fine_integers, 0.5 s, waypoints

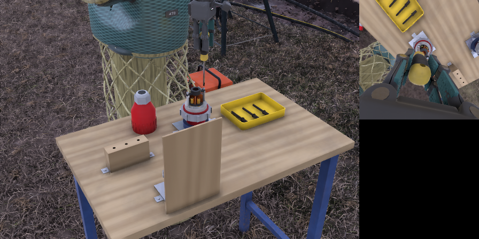R 617 -137 329, 0 1 -100, 50 -86 -1, 31. Base. Camera 1723 -943 913, -71 45 -54, 55 84 -2
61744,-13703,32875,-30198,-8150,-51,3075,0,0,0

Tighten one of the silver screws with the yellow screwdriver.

61734,-13561,32889,-22245,-22042,-153,2154,7,1,3
